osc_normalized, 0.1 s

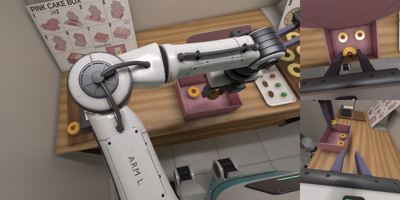R 536 -202 162, 1 82 -57, 100 -1 0, 35. L 412 20 134, 14 0 -99, 0 -100 0, 51. Base. Camera 209 248 627, 41 0 -91, -17 -98 -8

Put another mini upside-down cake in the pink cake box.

[0.000, 0.000, 0.000, 0.000, 0.000, 0.000, 0.45, -0.016, -0.096, -0.068, 0.000, 0.000, 0.000, 0.22, 0.000, 0.000, 0.000]
